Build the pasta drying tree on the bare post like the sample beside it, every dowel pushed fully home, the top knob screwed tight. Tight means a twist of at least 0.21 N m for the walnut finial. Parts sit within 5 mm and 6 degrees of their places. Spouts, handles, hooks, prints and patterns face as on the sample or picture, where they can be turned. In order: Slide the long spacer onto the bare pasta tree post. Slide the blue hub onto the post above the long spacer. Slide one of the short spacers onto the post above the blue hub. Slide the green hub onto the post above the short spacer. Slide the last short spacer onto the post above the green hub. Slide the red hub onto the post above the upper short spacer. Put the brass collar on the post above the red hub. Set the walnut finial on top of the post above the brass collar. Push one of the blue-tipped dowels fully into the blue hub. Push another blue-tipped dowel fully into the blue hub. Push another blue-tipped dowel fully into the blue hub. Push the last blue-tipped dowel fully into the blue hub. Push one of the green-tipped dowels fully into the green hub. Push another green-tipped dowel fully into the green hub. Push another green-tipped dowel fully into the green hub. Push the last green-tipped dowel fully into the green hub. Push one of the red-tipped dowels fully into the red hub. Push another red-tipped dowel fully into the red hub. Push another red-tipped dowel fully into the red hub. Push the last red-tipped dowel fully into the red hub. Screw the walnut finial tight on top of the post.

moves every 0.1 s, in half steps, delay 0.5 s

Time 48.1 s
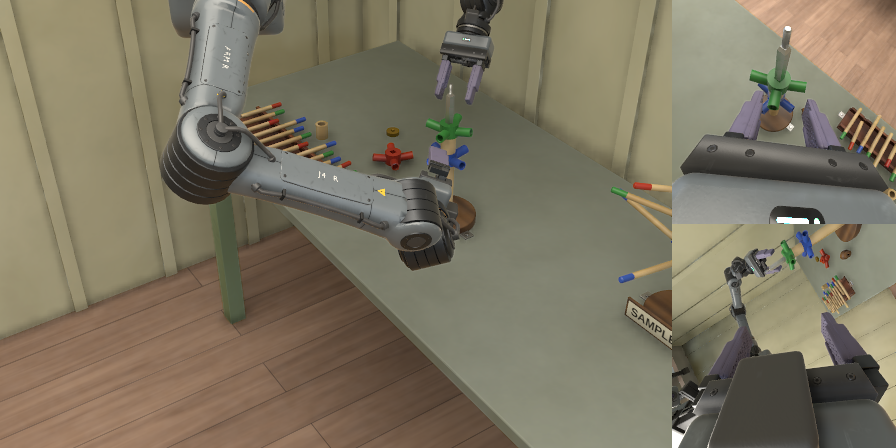C537 R533709559508518598467593486094e459651488 L549728658474557422406502533052e522639752

L426530541465450498500
L427536546472448497500
L430544554480444497500
L433552560490440498500e428566478
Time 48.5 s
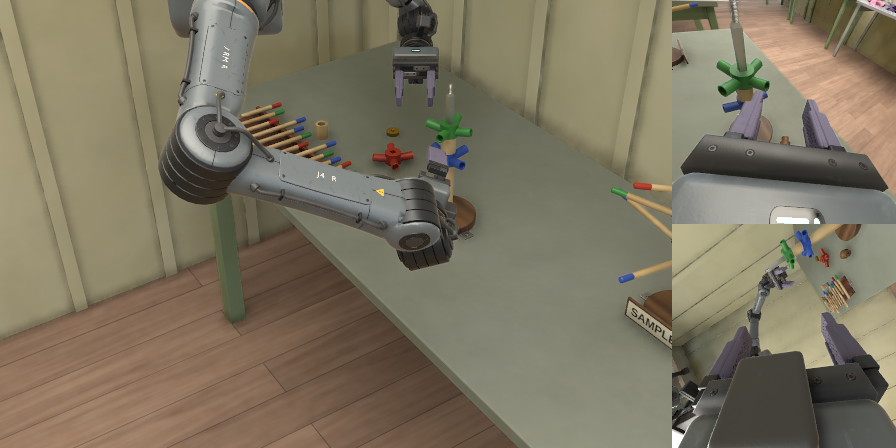C537 R533709559508518598467593486094e459651488 L529733665505521402400502495052e493652767

L435562568504434504500e427562473
L439570575514430512500
L441570583517432517500
L439566584517432523500e414534469
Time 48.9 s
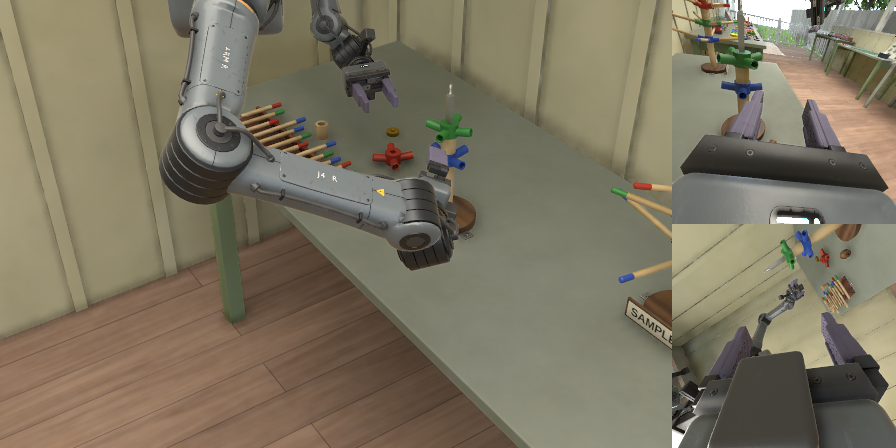C537 R533709558508518598467593486094e459651488 L516740675539504408408500461052e475663767

L438564588517432529500e401518473
L432564594515430536500e396502476
L428562601511430540500e398488479
L426556602505432543500e408478480
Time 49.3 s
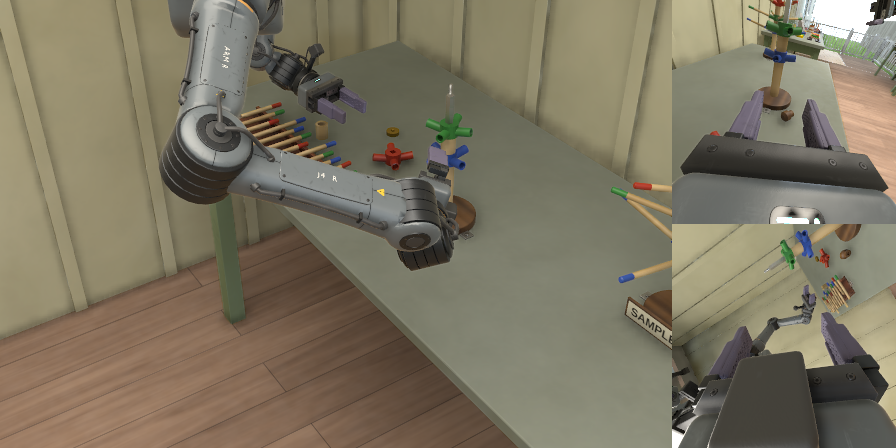C537 R533709558508518598467593486094e459651488 L502754691577515438438500422052e459675762

L438552588502442540500e428476483
L455548569500454531500e455486488
L481542544498470518500
L505534523500486508500
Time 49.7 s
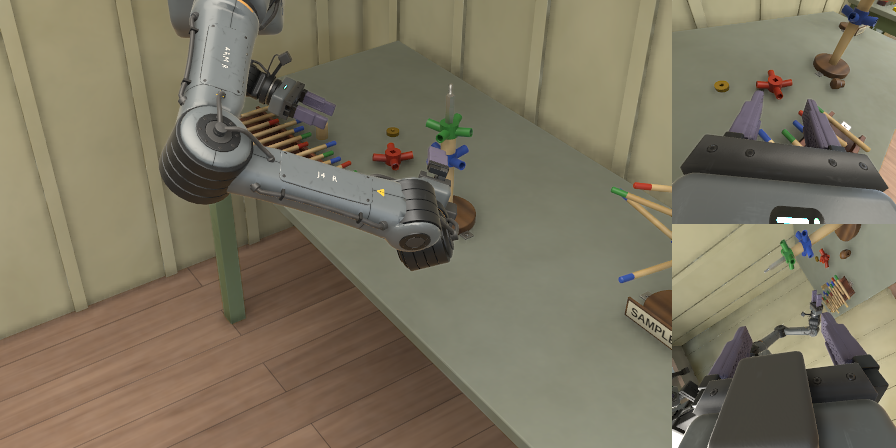C537 R533709558508518598467593486094e459651488 L485769715589545491491499400052e437675757

L511522509
L504508501500498503500
hold
L500500500
